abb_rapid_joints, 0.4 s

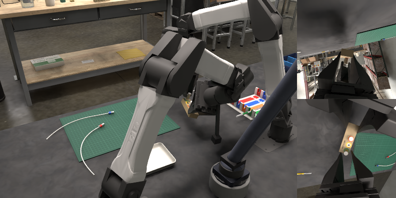R joints 23 19 91 70 74 10, 327 -125 92, -10 25 -96, -22 94 27, 27. L joints 79 29 93 36 143 38, 258 -98 57, 83 -7 -56, 31 88 36, 31. Camera -334 463 581, 73 -46 -51, -54 -84 -1
T_ROB_R: MoveAbsJ [23.5,18.6,90.7,70.2,74.2,10.2], vmax, fine, tool0;
T_ROB_R: g_MoveTo 27.1;
T_ROB_L: MoveAbsJ [79.3,29.0,93.1,36.2,143.2,37.9], vmax, fine, tool0;
T_ROB_L: g_MoveTo 31.3;

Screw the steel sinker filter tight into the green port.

T_ROB_R: MoveAbsJ [33.0,18.1,89.0,71.7,84.5,-10.8], vmax, fine, tool0;
T_ROB_L: g_MoveTo 21.3;
